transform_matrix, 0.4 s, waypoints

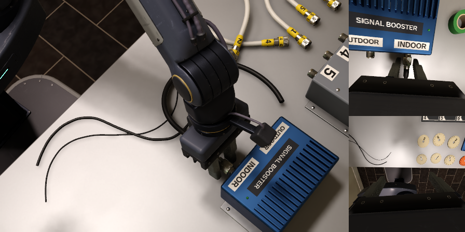R 375 -176 303, 0 0 -100, 0 -100 0, 110. L 640 148 42, 24 -16 -96, -10 -98 14, 30. Camera 753 -34 780, -29 26 -92, 81 58 -9
right matrix: 1.000 0.001 -0.002 0.375 0.001 -1.000 -0.001 -0.176 -0.002 0.001 -1.000 0.303; gripper: 0.110
left matrix: 0.965 -0.104 0.242 0.640 -0.064 -0.984 -0.165 0.148 0.255 0.143 -0.956 0.042; gripper: 0.030

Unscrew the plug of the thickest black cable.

right matrix: 1.000 0.001 0.000 0.375 0.001 -1.000 0.000 -0.177 0.000 0.000 -1.000 0.303
left matrix: 0.950 -0.097 0.297 0.641 -0.210 -0.901 0.378 0.147 0.231 -0.422 -0.877 0.042
